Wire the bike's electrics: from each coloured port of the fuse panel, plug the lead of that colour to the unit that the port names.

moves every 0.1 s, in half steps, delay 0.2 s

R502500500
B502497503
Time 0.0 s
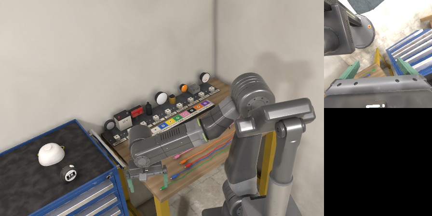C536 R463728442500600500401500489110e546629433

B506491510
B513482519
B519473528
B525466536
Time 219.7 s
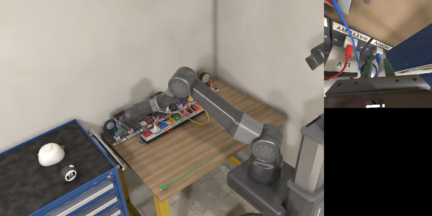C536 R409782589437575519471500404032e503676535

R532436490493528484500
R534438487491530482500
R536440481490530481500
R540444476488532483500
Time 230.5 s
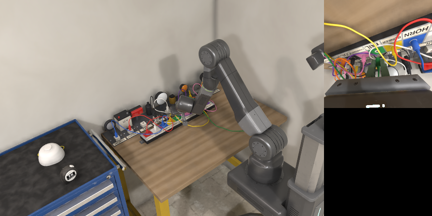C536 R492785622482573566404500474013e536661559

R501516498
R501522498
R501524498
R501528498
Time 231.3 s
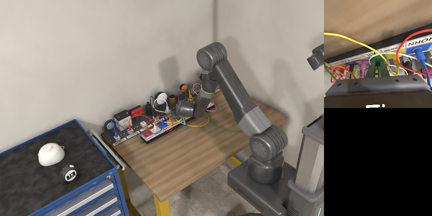C536 R492790621481571568403500474013e534665562

R501504498
hold
hold
R501498498500500500500
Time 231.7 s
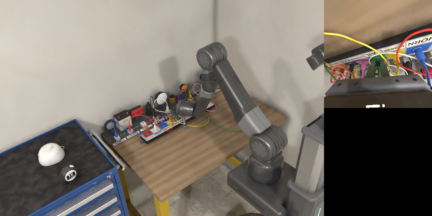C536 R492790621482573566404500474013e534665561

hold
hold
hold
R501498498500500500510
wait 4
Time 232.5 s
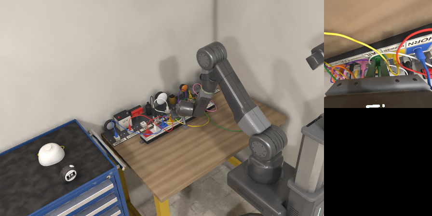C536 R492790621482573566403500474013e535665561

hold
R501496496500500500509
R502484491
R505468484497498500500
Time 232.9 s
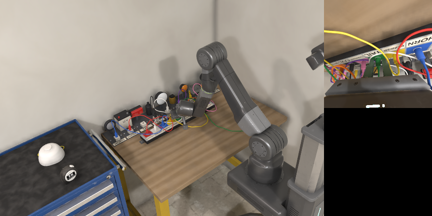C536 R492790621482573566403500474032e535664561

R507450475494496498500
R510438472491492498500
R509438474490490497500
R510444475487490494500
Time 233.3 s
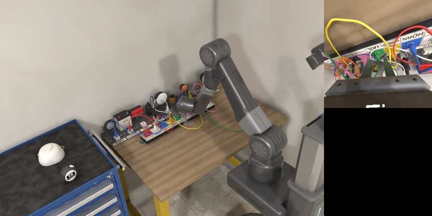C536 R493780617480575563405500470032e540656553

R509450476487488494500
R511460480488490496500
R514470486491492495500
R514472486491492495500
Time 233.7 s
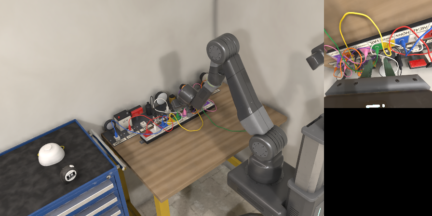C536 R495769612478582553407500463032e544647542

R514472486491492495500
R514472483491492495500
R525468479488490493500
R539462475483486489500
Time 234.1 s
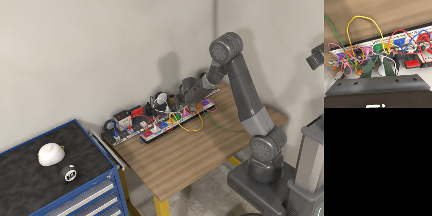C536 R498763609478586546410500456032e546643534

R547458471480482489500
R561462470477480487500
R577470470477478484500
R587480473477476481500
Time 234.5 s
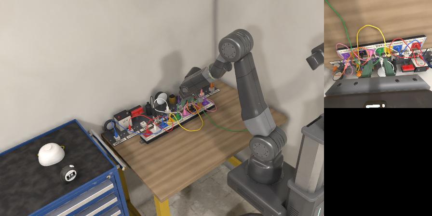C536 R508754603480593531416500445032e556637527

R591490477477476481500
R593498481478476479500
R595502482478476477500
R595504485479476475500
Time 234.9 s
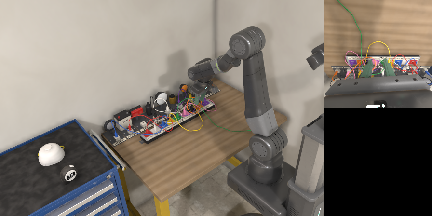C536 R527751598489599511428500430032e564635526

R595504485481478476500
R596504483482478475500
R595504482485476475500
R595504482486476473500
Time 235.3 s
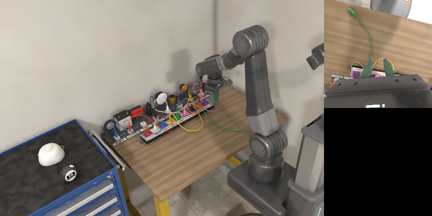C536 R547752594505600496442499418032e567635529

R595506482486478473500
R592512485487478471500
R591520484487476471500
R587530486490476471500
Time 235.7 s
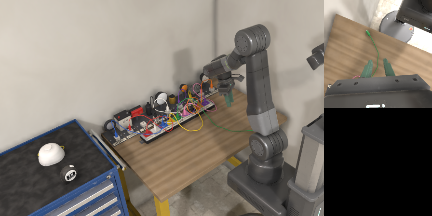C536 R567754591525596488458500409032e568636531

R583540487491476470500
R573554490493476471500
R564564491493476471500
R555572493496476471500
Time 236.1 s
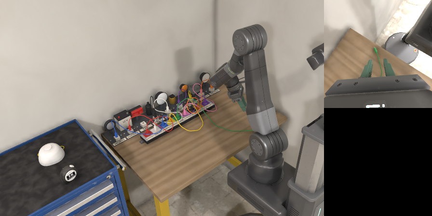C536 R585763588547587488475500403032e566639540

R542576496497476472500
R531572497499478473500
R523562498501480477500
R514546499500486484500
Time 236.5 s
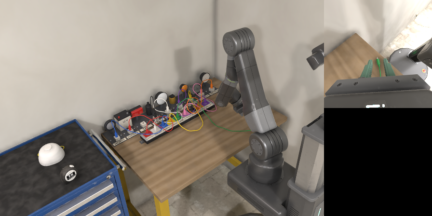C536 R595779587567574495493500400032e558651558

R510530498500492490500
R507518498501496496500
R504510498
R501502498500500500500
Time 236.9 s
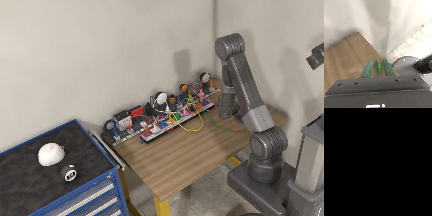C536 R597787587573568500500500400032e554659567

hold
R500498497
hold
hold
hold
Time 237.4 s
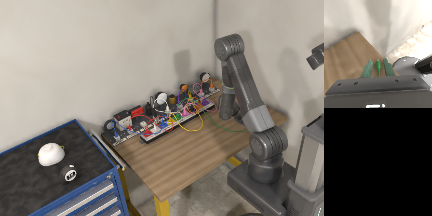C536 R597788587573568500500500400032e554659567

R504518498500498500493
R506536499500496500500
R503536500
R501528498
R501520498
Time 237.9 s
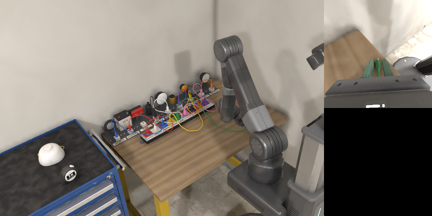C536 R598794587573568501502500400025e553664572

R501512498
hold
hold
R500498497500500500475
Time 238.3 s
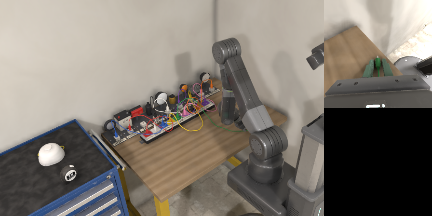C536 R598797587573568501502500400025e552667575

hold
hold
hold
hold
hold
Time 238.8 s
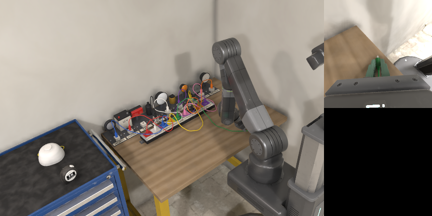C536 R598797587573568501502500400013e552667575

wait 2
R496482499500502503500
R491460498501504506500
R485438496501508511500
R481422498501514514500
R471408497500518518500
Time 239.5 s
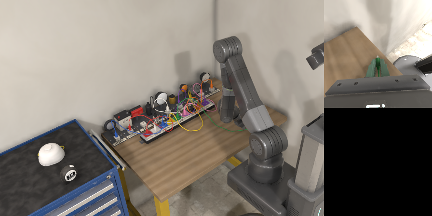C536 R597791587571570500500500400013e554658566

R461404494501518521500
R449408489502518523500
R439416486504520521500
R423430484504520521500
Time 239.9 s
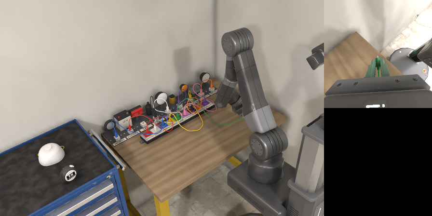C536 R589771586559581492487500401013e562642544

R411446479504518521500
R404464476504518521500
R399478475506520521500
R398486476508520522500
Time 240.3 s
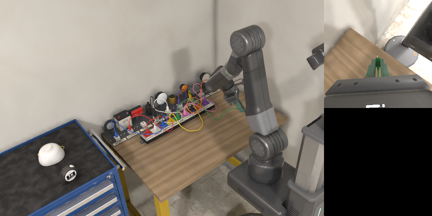C536 R571757582543589488473500404013e565636530

R398492473508520522500
R396494472508520522500
R395496474509520520500
R397496475510520519500
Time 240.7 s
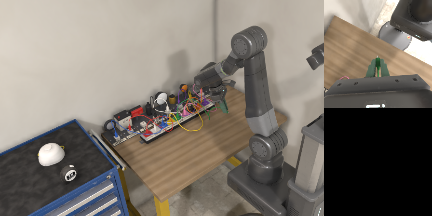C536 R548753577526596488459500409013e563634523

R397494475512520520500
R397494475512520520500
R397496478512520520500
R395496486513520519500
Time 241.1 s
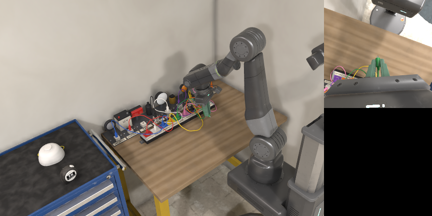C536 R525752571511599494446501416013e561634518

R394496496513520519500
R393498511516520518500
R396498523516520518500
R400500537517518517500
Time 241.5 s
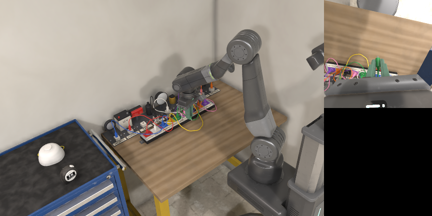C536 R501750568496600503434500425013e555635516

R405502549517518517500
R411502559517520517500
R414502567519520515500
R418502572520520514500
